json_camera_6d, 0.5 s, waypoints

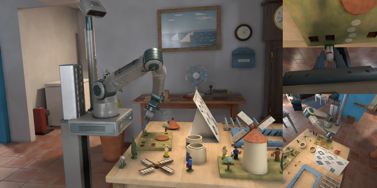R 13 213 1729, -40 90 20, -12 16 -98, 26. Base. Camera 1347, -4 -99 -15
{"arm": {"position": [0.013, 0.213, 1.729], "rotation": [0.909, 0.414, -0.047, -0.124, 0.159, -0.979], "gripper": 0.026}, "base": [0.000, 0.000, 0.000]}

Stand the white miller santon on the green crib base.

{"arm": {"position": [0.018, 0.229, 1.729], "rotation": [0.918, 0.393, -0.055, -0.131, 0.170, -0.977], "gripper": 0.001}, "base": [0.000, 0.000, 0.000]}
